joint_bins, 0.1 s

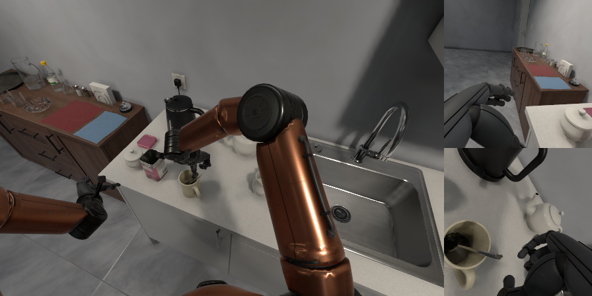R joints 0 52 15 97 102 -60 -69, 526 -136 155, -20 2 -98, 66 -73 -15, 18, tips 14 18 91, 14 61 92, 5 36 62, -8 34 55. L joints 10 50 2 115 11 -53 42, 601 185 169, 68 -47 -56, -57 -82 0, 81, tips 13 18 99, 17 -97 100, 3 -97 102, -11 -97 98. Torso joints 298. Camera 55 -30 778, 64 -26 -72, -37 -93 0

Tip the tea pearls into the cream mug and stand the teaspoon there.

130 115 126 149 113 140 152 58 128 128 128 128 128 128 128 128 128 128 128 128 128 128 128 128 128 128 128 255 128 128 128 128 128 128 128 128 128 128 128 128 128
